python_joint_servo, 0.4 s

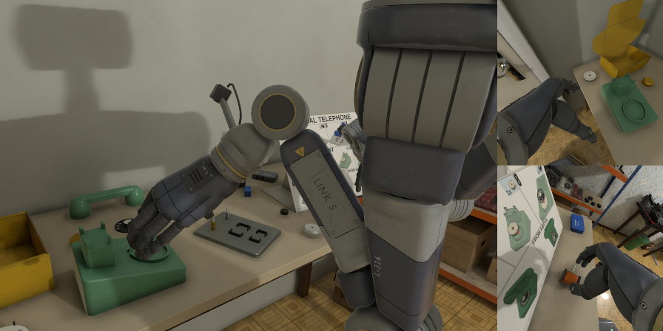R joints 1 32 12 69 -43 -92 91, 532 -389 69, 17 -3 -99, -24 -97 -1, 44, tips 15 18 124, 24 76 125, 6 76 125, -10 40 66, -22 39 60. L joints -65 10 76 139 -37 -102 65, 355 335 224, 46 -5 -88, 0 -100 6, 96, tips 15 12 123, 21 -106 124, 4 -106 125, -13 -107 122, -28 -104 102. Torso joints 641. Base. Camera -78 503 489, 77 -54 -34, -55 -83 5
right.servo_j([0.012, 0.565, 0.201, 1.206, -0.752, -1.611, 1.596])
right.gripper.move(0.044)
right.move_thumb(0.015, 0.018, 0.124)
right.move_index(0.024, 0.076, 0.125)
right.move_middle(0.006, 0.076, 0.125)
right.move_ring(-0.010, 0.040, 0.066)
right.move_little(-0.022, 0.039, 0.060)
left.servo_j([-1.126, 0.168, 1.321, 2.423, -0.652, -1.787, 1.139])
left.gripper.move(0.096)
left.move_thumb(0.015, 0.012, 0.123)
left.move_index(0.021, -0.106, 0.124)
left.move_middle(0.004, -0.106, 0.125)
left.move_ring(-0.013, -0.107, 0.122)
left.move_little(-0.028, -0.104, 0.102)
torso.move(0.641)
base.move(0.000, 0.000, 0.000)

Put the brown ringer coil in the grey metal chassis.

right.servo_j([0.012, 0.551, 0.201, 1.175, -0.755, -1.574, 1.632])
right.move_ring(-0.010, 0.041, 0.066)
right.move_little(-0.021, 0.039, 0.060)
left.servo_j([-1.127, 0.168, 1.321, 2.423, -0.653, -1.787, 1.140])
